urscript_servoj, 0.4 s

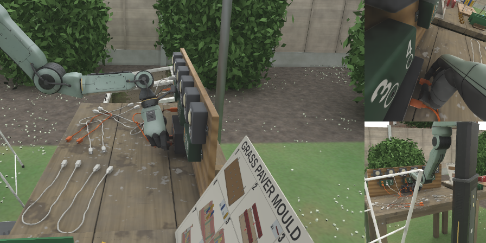R joints 33 32 63 -25 -82 104, 603 -432 27, 39 -2 -92, -60 -77 -24, 1, tips 22 41 128, 24 68 132, 8 54 75, -14 52 67. Torso joints 659. Base. Camera -85 -1376 613, 58 72 -38, 79 -62 3
servoj([0.5772, 0.5557, 1.1049, -0.4421, -1.4315, 1.8076])
rq_move(252)
set_thumb([0.022, 0.041, 0.128])
set_index([0.024, 0.068, 0.132])
set_middle([0.008, 0.054, 0.075])
set_ring([-0.014, 0.052, 0.067])
set_torso([0.659])
set_base([0.000, 0.000, 0.0000])

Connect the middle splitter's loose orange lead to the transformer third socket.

servoj([0.5769, 0.5825, 1.0558, -0.4417, -1.4084, 1.8093])
rq_move(254)
set_thumb([0.029, 0.067, 0.113])
set_index([0.030, 0.043, 0.115])
set_base([0.000, 0.000, 0.0001])
